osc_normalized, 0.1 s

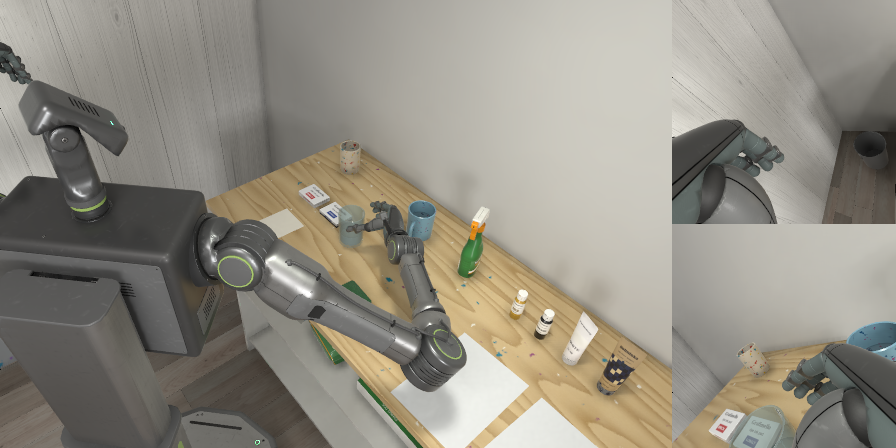R 548 -458 998, 45 78 -44, 87 -50 0, 105, tips 18 -5 148, 25 117 149, 5 118 149, -15 118 145, -33 116 126. L 444 405 1392, 0 0 -100, -100 0 0, 114, tips 18 13 147, 25 -124 148, 5 -124 149, -15 -125 145, -33 -123 122. Camera -589 -519 2015, 73 9 -68, 13 -99 1

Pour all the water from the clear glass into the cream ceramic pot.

[0.024, 0.036, -0.039, 0.000, 0.000, 0.000, -0.70, 0.000, -0.070, -0.012, 0.000, 0.022, -0.007, 0.000, 0.000, 0.000, 0.000, 0.000, 0.000, 0.003, -0.010, -0.001, 0.000, 0.000, 0.000, 0.000, 0.000, 0.000, -1.00, 0.000, 0.000, 0.000, 0.000, 0.000, 0.000, 0.000, 0.000, 0.000, 0.000, 0.000, 0.000, 0.000, 0.000, 0.000]
